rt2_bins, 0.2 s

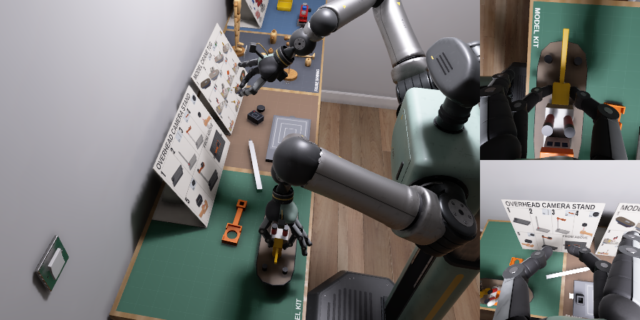R 590 -231 388, 70 11 -70, 17 -99 1, 24, tips 0 -21 145, 23 98 133, 0 20 146, -23 102 129. L 413 133 113, -5 39 -92, 100 1 -4, 22, tips 0 22 144, 23 -77 145, 0 -18 146, -23 -89 140. Base. Camera 404 849 1188, 12 -69 -72, -98 -19 1

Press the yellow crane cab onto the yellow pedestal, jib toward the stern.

0 128 128 128 128 128 128 206 128 128 128 128 128 128 128 128 128 128 128 128 128 128 130 128 128 128 211 128 129 128 128 128 128 128 127 128 128 128 128 128 128 128
